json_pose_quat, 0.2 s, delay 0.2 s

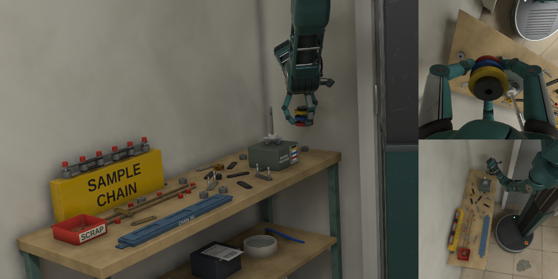R 163 -517 131, 0 -1 -100, 53 85 -1, 52, tips 0 -36 152, 28 16 152, -29 17 152. Base. Camera -13 1513 571, 23 -94 -23, -97 -22 -8
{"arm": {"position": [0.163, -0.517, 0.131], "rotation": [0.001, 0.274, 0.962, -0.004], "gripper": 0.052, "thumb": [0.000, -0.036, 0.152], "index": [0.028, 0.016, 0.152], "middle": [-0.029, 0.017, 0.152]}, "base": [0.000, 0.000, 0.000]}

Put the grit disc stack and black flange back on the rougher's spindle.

{"arm": {"position": [0.212, -0.482, 0.199], "rotation": [0.002, 0.220, 0.976, -0.001], "gripper": 0.037, "thumb": [0.000, -0.024, 0.149], "index": [0.012, 0.007, 0.146], "middle": [-0.014, 0.008, 0.146]}}
